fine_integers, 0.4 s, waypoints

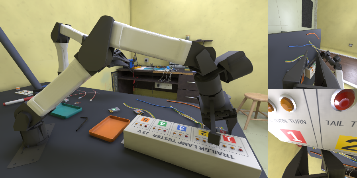R 612 -508 34, 53 7 -84, -66 66 -36, 32. L 464 -1 206, 67 -52 -52, 24 -52 82, 25. Camera 254 -734 279, 31 91 -30, 95 -33 -2
61167,-50816,3351,-10912,23484,-2272,3207,46375,-115,20615,20894,6950,6836,2481

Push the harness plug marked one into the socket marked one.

60962,-50932,3333,-10864,23463,-2311,2207,46376,-120,20619,20890,6945,6836,2481
